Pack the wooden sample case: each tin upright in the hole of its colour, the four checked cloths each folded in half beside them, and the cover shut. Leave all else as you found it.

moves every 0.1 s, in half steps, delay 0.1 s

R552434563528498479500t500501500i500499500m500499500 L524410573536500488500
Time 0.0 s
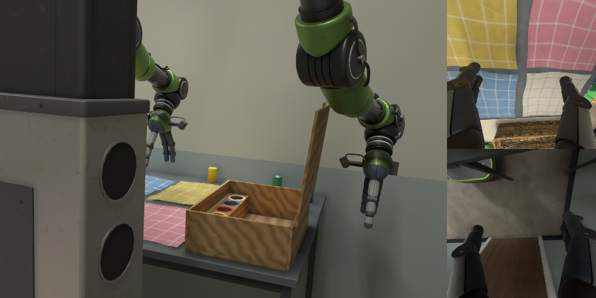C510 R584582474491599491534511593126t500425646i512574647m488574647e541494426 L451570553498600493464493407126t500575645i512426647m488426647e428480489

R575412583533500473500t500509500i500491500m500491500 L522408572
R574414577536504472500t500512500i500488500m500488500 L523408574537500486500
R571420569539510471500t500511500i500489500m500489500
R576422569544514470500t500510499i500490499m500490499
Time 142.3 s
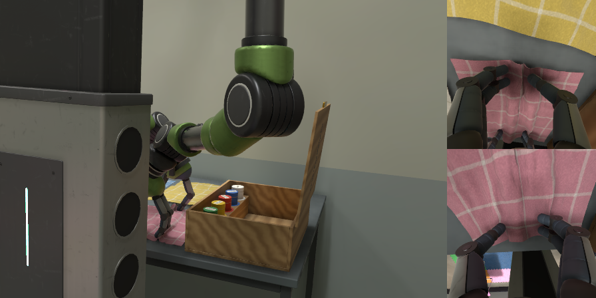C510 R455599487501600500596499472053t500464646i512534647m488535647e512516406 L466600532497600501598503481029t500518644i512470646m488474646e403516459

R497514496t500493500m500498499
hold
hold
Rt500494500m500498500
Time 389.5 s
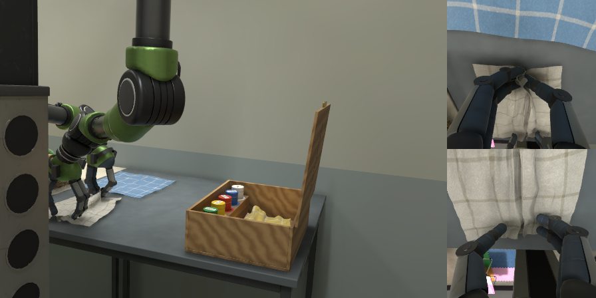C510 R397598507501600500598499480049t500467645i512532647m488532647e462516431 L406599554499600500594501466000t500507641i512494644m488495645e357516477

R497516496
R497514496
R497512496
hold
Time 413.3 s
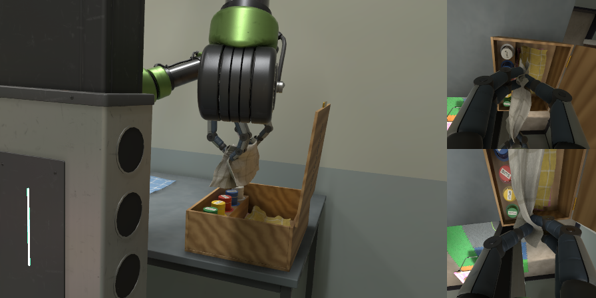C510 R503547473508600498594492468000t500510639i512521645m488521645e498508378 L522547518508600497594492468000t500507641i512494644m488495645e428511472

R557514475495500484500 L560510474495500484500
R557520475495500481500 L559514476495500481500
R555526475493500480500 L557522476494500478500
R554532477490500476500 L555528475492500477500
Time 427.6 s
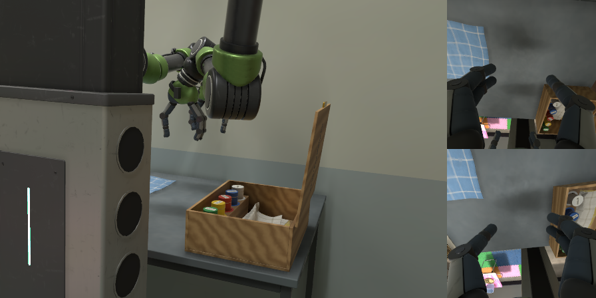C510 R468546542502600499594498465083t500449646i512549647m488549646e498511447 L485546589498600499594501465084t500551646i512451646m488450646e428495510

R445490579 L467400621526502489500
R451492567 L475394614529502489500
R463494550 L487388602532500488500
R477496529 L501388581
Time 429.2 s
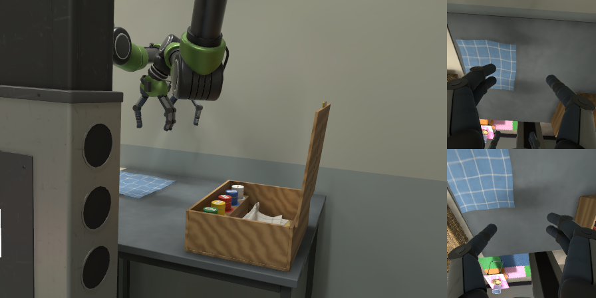C510 R439544564502600499594498465083t500449646i512550647m488549646e473504469 L457544611498600500594502465084t500551646i512451646m488450646e407486528

L525388550 B500554500
B500551500
R505494496 L528388548535500487500 B500546500
B500537500
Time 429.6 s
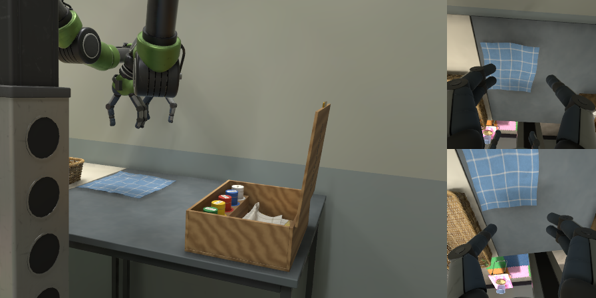C510 R417545572502600499594497465083t500449646i512550647m488549646e452505476 L435544619498600500594501465084t500551646i512451646m488450646e386486536

B500527500
B500515500
hold
R503488499
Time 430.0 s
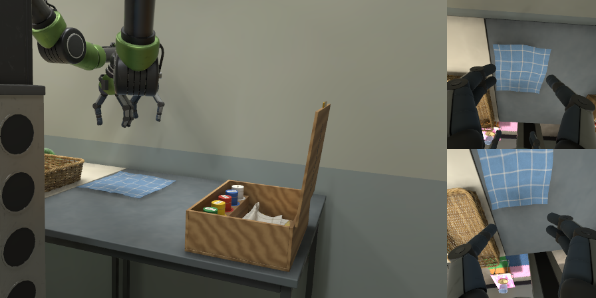C510 R410545575503600498594497465083t500449646i512550647m488549646e445505479 L428544622499600500594501465084t500551646i512451646m488450646e379486539

hold
R496486503
R491490504504500500500 L515390552
R490496501
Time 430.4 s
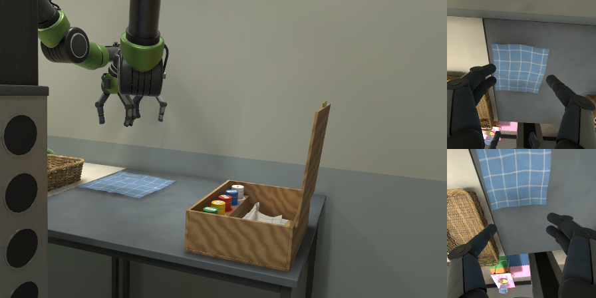C510 R411544575502600499594498465083t500449646i512550647m488549646e445504479 L429544622498600500594502465084t500551646i512451646m488450646e379486539

R494500499
hold
R503500495
hold
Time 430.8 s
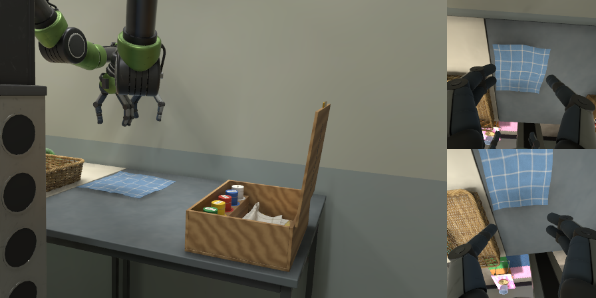C510 R410544575502600500593498465083t500449646i512550647m488549646e445505479 L428544622498600500594502465084t500551646i512451646m488450646e379486539

hold
R497496498
hold
R497500498 L520396546
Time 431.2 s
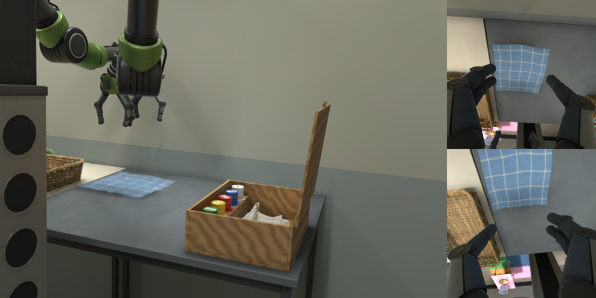C510 R411544575502600500593498464083t500449646i512550647m488549646e445505479 L429544622498600500594502465084t500551646i512451646m488450646e379486539

R499508497e501480551 L520404546e522436556
R500520496e501494551 L521418544e523448558
R500536496e501508551 L522432547e523462558
R499552497e501518551 L522448547e523470561
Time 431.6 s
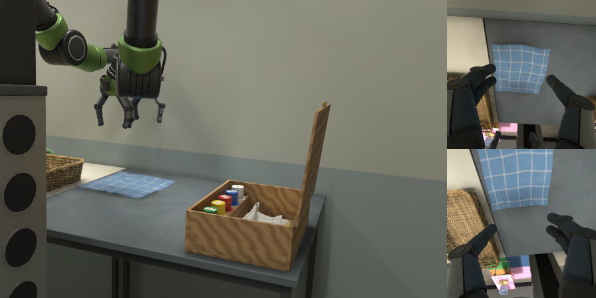C510 R411547575502600500593498465083t500449646i512550647m488549646e445508479 L429547622499600501594502465084t500551646i512451646m488450646e379490538

R499566497500500500500e501524551 L520462546529500489500e523474561
R499568497e502526549 L520466543e523478561
R500562496e502526549 L520462543e523478558
R500558496e502524549 L521456544e523478558
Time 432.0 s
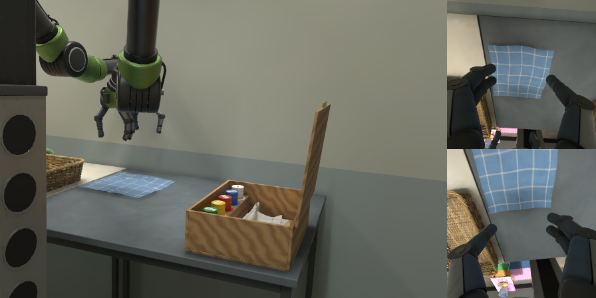C510 R411558575502600500593498464083t500449646i512550647m488549646e446516479 L428558621498600500594502465084t500551646i512451646m488450646e379498538

R498552495e501524551 L522450547e523476558
R498552495e501524551 L522452547e522476560
R497550496e501524551 L522450547e522476560
R499552497e500524550 L520454546529500489500e523476558
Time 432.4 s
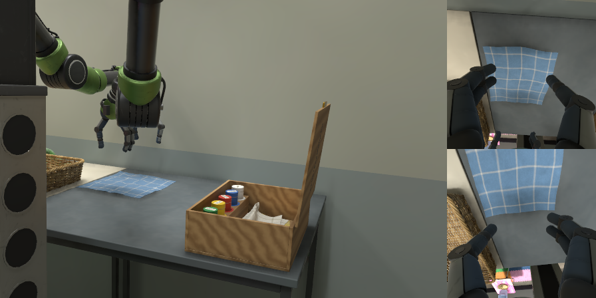C510 R411566575502600500593498464083t500449646i512550647m488549646e446525479 L429567621498600501594502465084t500551646i512451646m488450646e379507539

R499554497e501524548 L520456546e523476558
R500554496e501526548 L520458543527500488500e523476558
R500552496e501526548 L520456543e521478557
R500552496e501526548 L520458543e521478557
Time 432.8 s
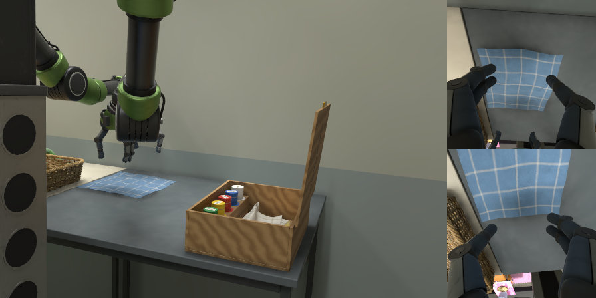C510 R411575575502600500593498464083t500449646i512550647m488549646e446534479 L429575621498600500594502465084t500551646i512451646m488450646e379515539

R497552496e501526548 L520458543e521478557
R497554496e502526547 L520460543e522478556
R497552496e502526547 L520458543526500489500e522478556
R499546497e502526547 L518454542e522480556
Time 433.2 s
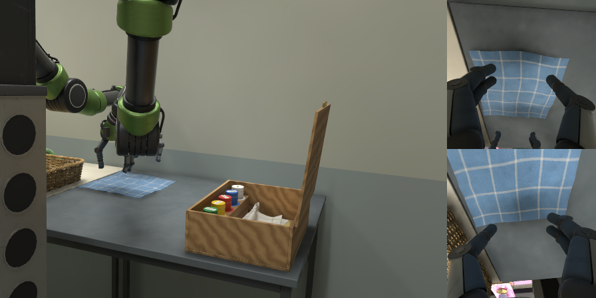C510 R411584575502600500593498464083t500449646i512550647m488549646e446542479 L429584621499600501594502465084t500551646i512451646m488450646e379524539

R500534496e502518547 L519442540e522474556
Re502502547 L519428540e521458553
hold
hold
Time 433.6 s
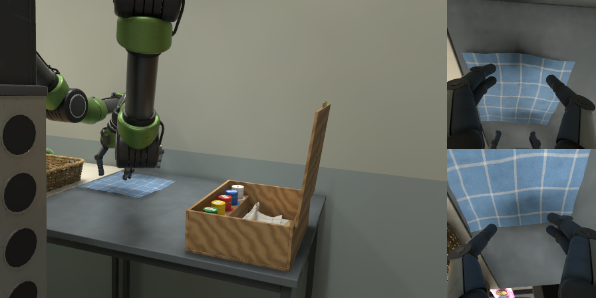C510 R411588575502600500593498464083t500449646i512550647m488549646e446548480 L429588621498600500594502465084t500551646i512451646m488450646e379529539

L519412540
hold
hold
hold
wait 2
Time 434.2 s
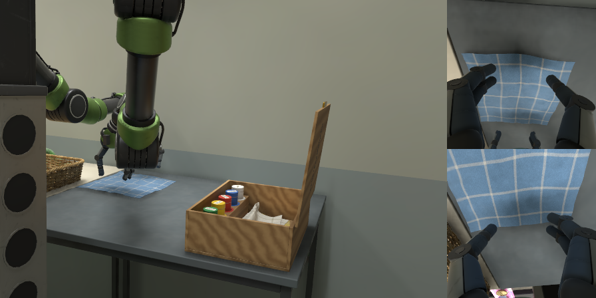C510 R411588575502600500593498464083t500449646i512550647m488549646e446548480 L429588622498600501594502465084t500551646i512451646m488450646e379529540

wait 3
R499506497 L519418540
R499518497e501490544 L517430539e519448552
R499534497e501508544 L517448539e519466552
R499546497e501522544 L518462537e519480552
R499548497e501524544 L518466537e521480553
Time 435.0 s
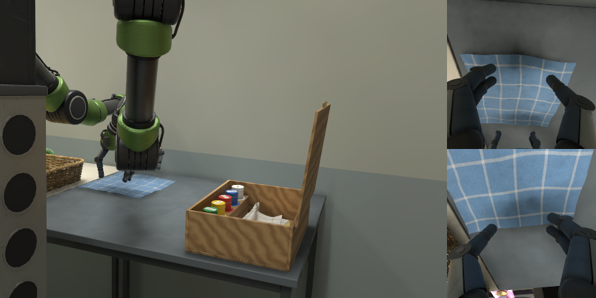C510 R411591575502600500593498464083t500449646i512550647m488549646e446552480 L429591622499600501593502465084t500551646i512451646m488450646e379533540

R499536497e501514544 L516456537524500490500e521470553
hold
L516424537
hold
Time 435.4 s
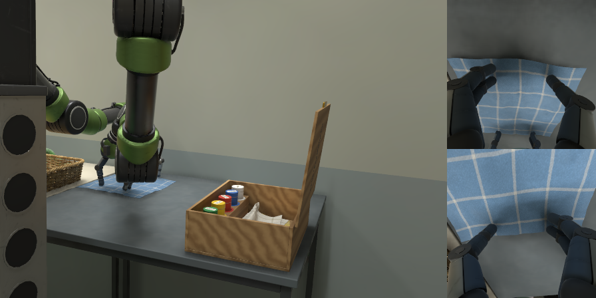C510 R411597575502600500593498464083t500449646i512550647m488549646e445557480 L429597622498600500594502465084t500551646i512451646m488450646e379538540

hold
R500504496
R499506497 L518418537
R500506496 L518420537
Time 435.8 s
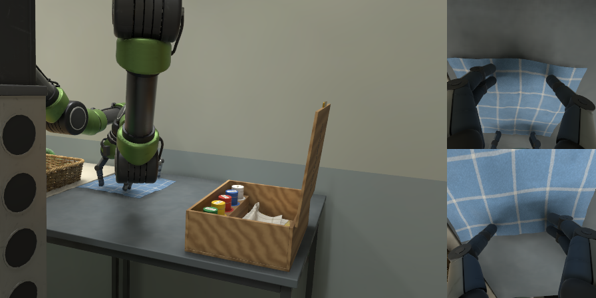C510 R411597575502600500593498464083t500449646i512550647m488549646e446557480 L429597622499600501594502465084t500551646i512451646m488450646e379538540

R500506496 L515422538
R500506496 L515422538
R500508496 L515422538
L517420539526498489500
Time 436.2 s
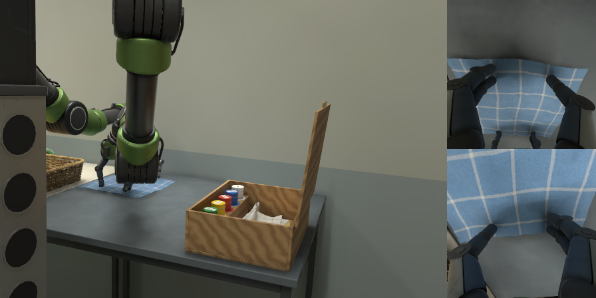C510 R411598575502600500593498464083t500449646i512550647m488549646e446557480 L428597622498600500593502465084t500551646i512451646m488450646e379538540

R500506496500498500500
hold
hold
hold
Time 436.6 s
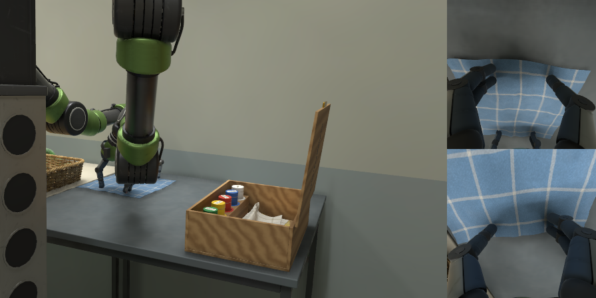C510 R411598574502600500594498465083t500449646i512550647m488549646e446557480 L428598622499600501594502465084t500551646i512451646m488450646e379538540

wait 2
R499500497
R501498498 L518416537
hold
R502498497
hold
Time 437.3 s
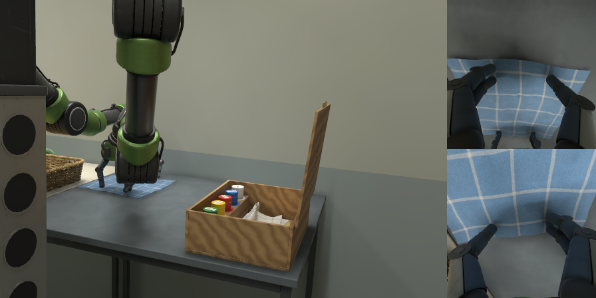C510 R412598575502600500594498465083t500449646i512550647m488549646e446557480 L428598622499600501594502465084t500551646i512451646m488450646e379538539

hold
hold
R497506496 L520420538
R497510496 L519424540
R497514496 L519428540
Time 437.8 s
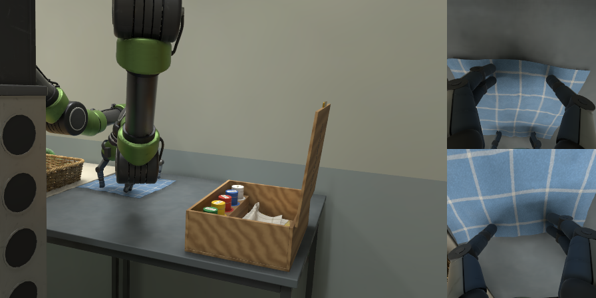C510 R412598575502600500594498465083t500449646i512550647m488549646e446557480 L429598622499600501594502465084t500551646i512451646m488450646e379538540

R499514497 L518426542526500489500
hold
hold
R500506496498500499500
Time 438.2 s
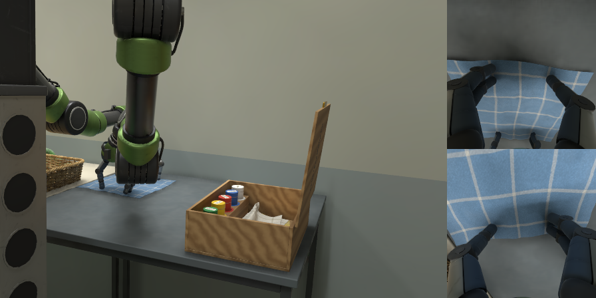C510 R412599575501600500594499465083t500449646i512550647m488549646e446557480 L429600622499600501594502465084t500551646i512451646m488450646e379538540

hold
Rt500499500
Li500499500
R500508496 L520416543
L520418543
hold
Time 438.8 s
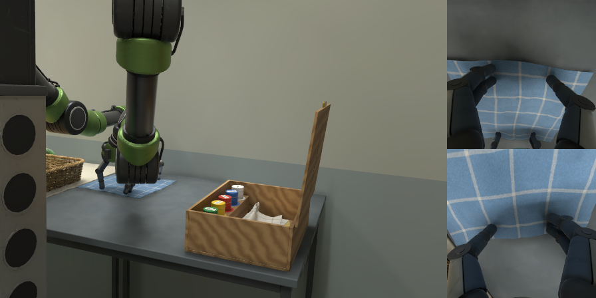C510 R412599575501600500594499465083t500449646i512550647m488549646e446557480 L429600622499600501594501465084t500551646i512450646m488450646e379538540

hold
Rm500501500
hold
Li500499501
Rt500499500 Lt500501500
Rt500504500i500496500m500496500 Lt500496500i500504501m500505501
Rt500505500i500495500m500495500 Lt500495500i500505500m500505500
Ri500495500m500494500 Lm500505500
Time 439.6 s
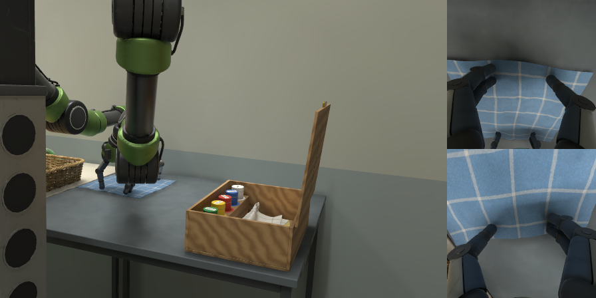C510 R412600575501600500594499465082t500449645i512548647m488549646e446557480 L429600622499600501594502465082t500550645i512450647m488451647e380538540

R500508496t500505500i500495500 Lt500495500m500505500
Rt500501500i500495500m500494500 Lm500505500
Ri500495500 Lt500494500m500505500
Ri500495500m500494500 Lt500499500i500505500m500505500
Ri500495500 Lm500505500
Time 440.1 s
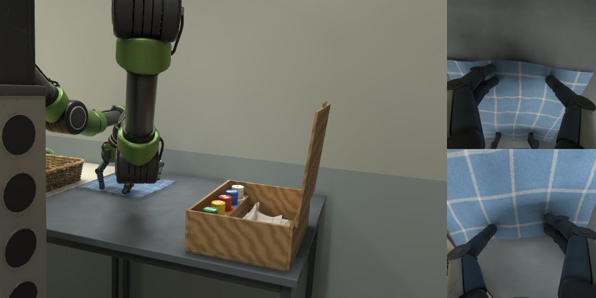C510 R412600575501600500594499465077t500449645i512542646m488543646e446557480 L429600622499600501594502465079t500550645i512452646m488455646e379538540

Ri500495500m500495500 Li500505500m500505500
Ri500495500m500495500 L520418543i500506500m500505500
Ri500495500m500495500 Lm500505500
Ri500495500m500495500
Ri500495500m500495500 Li500506500m500505500
Rm500495500 Lm500501500
Ri500495500m500495500
Rm500495500 Li500506500
Ri500500499
Ri500501500m500495500
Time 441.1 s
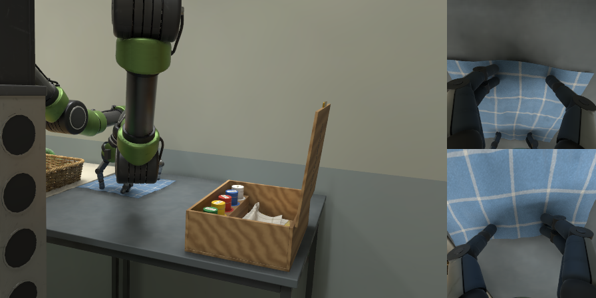C510 R412600575502600500594498465072t500449645i512539646m488538646e446557480 L429600622499600501594502465077t500550645i512456646m488456646e379538540

Ri500501500
L520420543
Rt500507501i500496500m500496500
Rt500518500i500488499m500488499 Lt500493500m500504500
Rt500528497i500481497m500481497 Lt500483500i500512500m500512500
Rt500530495i500480496m500479496 Lt500472497i500520498m500520498
Rt500528493i500480495m500480495 Lt500470495i500524497m500523497
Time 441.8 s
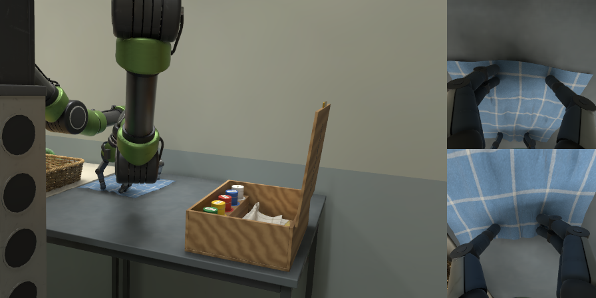C510 R411600575501600500594499465042t500466644i512526645m488525645e446557480 L429600622499600501594502465069t500545645i512459646m488459646e379538540

Rt500520494i500482496m500482496 L520420543t500473494i500524496m500522496
R499504497t500514496i500485497m500485497 Lt500480495i500524496m500520496
Rt500510498i500488498m500488498 Lt500487497i500525496m500516497
Rt500508498i500490498m500490498 Lt500490497i500526495m500512497
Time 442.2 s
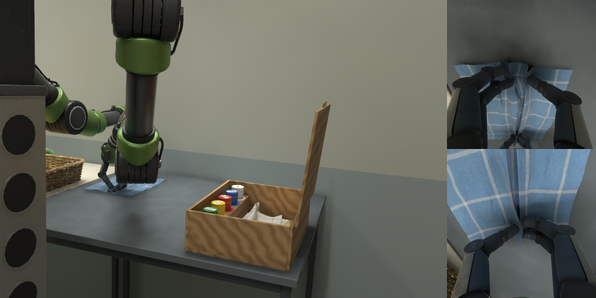C510 R411600575502600499594498465000t500490638i512506641m488505641e446557480 L427600622497600501594503466018t500513639i512472644m488484642e379538540

Rt500508498i500490498m500490497 Lt500492498i500525495m500510498
Rt500510497i500490497m500489496 Lt500494498i500522495m500508498
Rt500511496i500490497m500488496 Lt500495499i500517497m500508499
Rt500512495i500490496 Lt500493498i500512497m500509498
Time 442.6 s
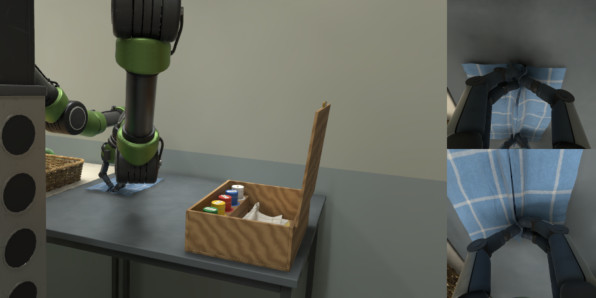C510 R412600575502600499594498465000t500490640i512503642m488504643e446557480 L428601621497600501594503466000t500506638i512490642m488491641e379538540

Rt500513495i500489496m500487495 Li500512496m500510498
Rt500513494i500488495m500487494 Lt500491497i500513496m500511497
Rt500514494m500486494
Ri500487494 Lt500490496i500514495m500511496
Rm500486493 Lm500512496
R499504497t500515493 L526414544t500489495i500515494
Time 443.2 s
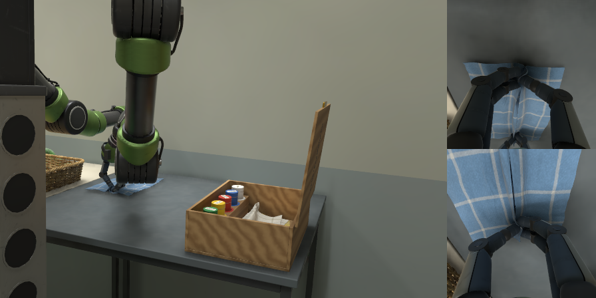C510 R412600574502600499594498465000t500490641i512502644m488503644e446557480 L428600621498600501594502466000t500506640i512491644m488493643e379538540

R499492497e501462539 L525402546m500513495e521416553
R499478497m500485493e501448539 L525388546e521400553
R500466496e501436539 L523374545t500488495i500515494e521388553
R499466493e501438539 L521370544t500488494i500515493e519392552
R498478492t500516492i500487493 Lt500487494m500513495
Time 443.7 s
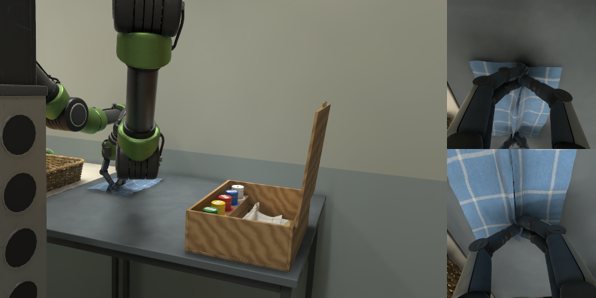C510 R412596575502600499594498465000t500490642i512502644m488502644e446552480 L429597621498600500594502465000t500506640i512493645m488494644e379533540

Lm500513494
Li500516492
Lt500486493m500513494
hold
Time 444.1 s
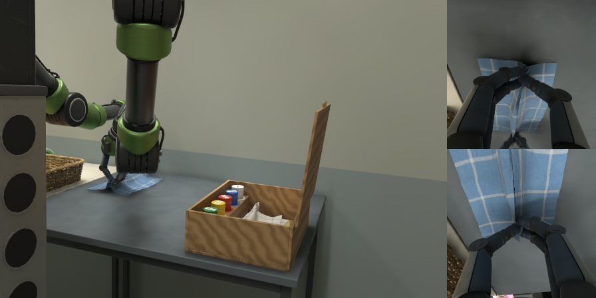C510 R412594575502600499594498465000t500490642i512502644m488502645e446551479 L428595621498600500594502465000t500506641i512493645m488494644e379532540

hold
hold
hold
hold
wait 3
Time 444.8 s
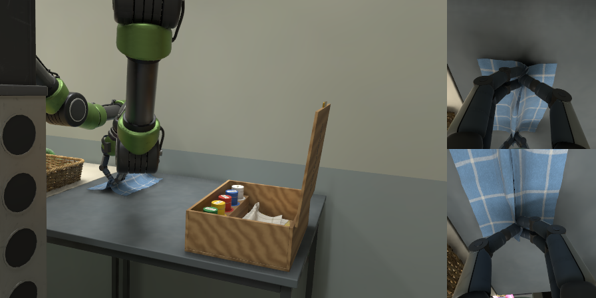C510 R412594575502600499594498465000t500490642i512502644m488502645e446551479 L428595621498600500594502465000t500506641i512493645m488494644e379532539

R499496497 L521398548
R499484497e501458544 L521386548e522410556
R499468497e501442544 L521368548e520394555
R498450495e502428542 L523348549530500487500e521382553
R498440495e501422544 L523336549m500514494e521376553
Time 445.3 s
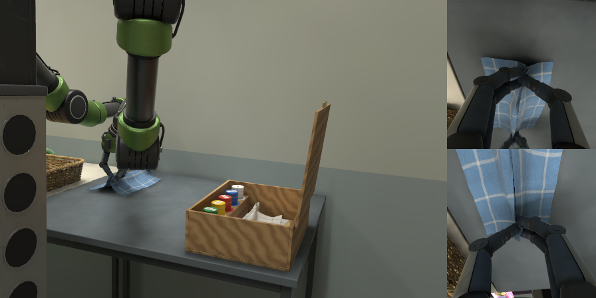C510 R412589575502600499594498465000t500490642i512502644m488502645e446547480 L428590621498600500594502465000t500506641i512493645m488494644e379528539

R498440495e501420544 L523336549e520374555
R498444495e501420544 L523340549532500488500m500514493e522374556
R497448496e501420544 L522342551e522372556
R497450496e501420544 L523346549e522372556
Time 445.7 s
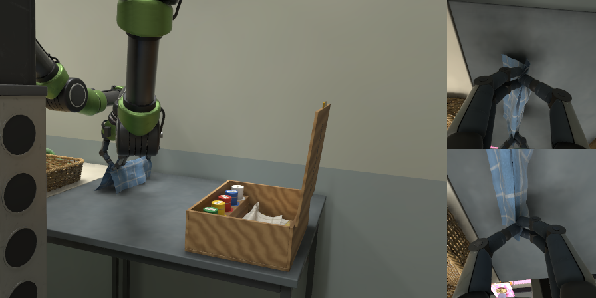C510 R412579575502600499594498465000t500490642i512502644m488502645e446538479 L428580622498600501594502465000t500506641i512493645m488495645e379519539

R498460495e502420542 L523356549e521370557
Le521386557
hold
hold
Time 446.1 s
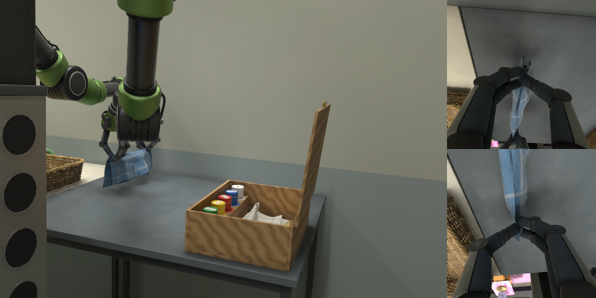C510 R412574575502600499594498465000t500490642i512502644m488502645e446531479 L428574621498600500594502465000t500506641i512493645m488495645e379512539

hold
hold
hold
hold
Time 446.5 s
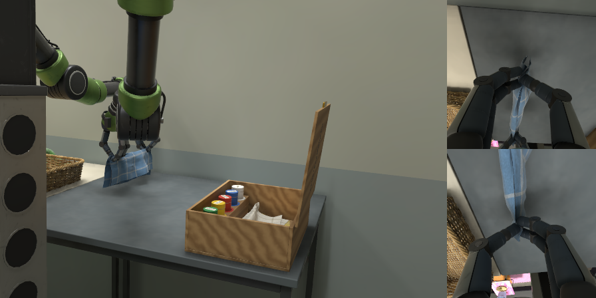C510 R412574575502600499594498465000t500490642i512502644m488502645e446531479 L428575621498600500594502465000t500506641i512493645m488495645e379512539

hold
hold
hold
hold
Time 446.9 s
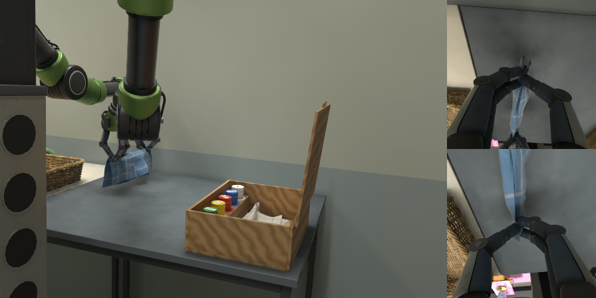C510 R412574575502600499594498465000t500490642i512502644m488502645e446531479 L428575621498600500594502465000t500506641i512493645m488495645e379512539

hold
hold
hold
hold
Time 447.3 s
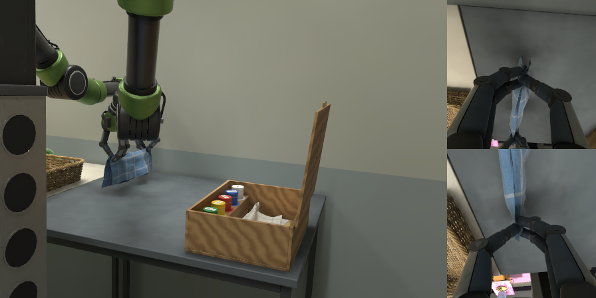C510 R412574575502600499594498465000t500490642i512502644m488502645e446531479 L428575621498600500594502465000t500506641i512493645m488495645e379512539

hold
hold
hold
hold
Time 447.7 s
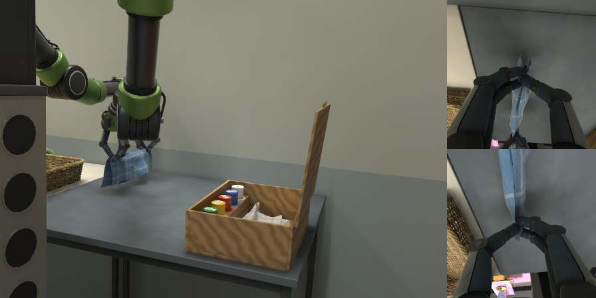C510 R412574575502600499594498465000t500490642i512502644m488502645e446531479 L428575621498600500594502465000t500506641i512493645m488495645e379512539

hold
hold
hold
hold
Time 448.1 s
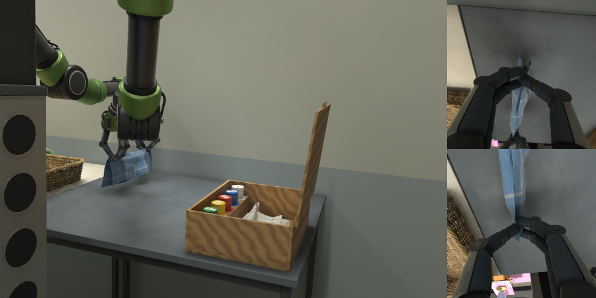C510 R412574575502600499594498465000t500490642i512502644m488502645e446531479 L428575621498600500594502465000t500506641i512493645m488495645e379512539

R497496496 L524388552
R497482496e502456547 L524374552e523406558
R497466496e502438547 L523356554533500486500e523390558
R498448495e502424547 L525336555e521374557
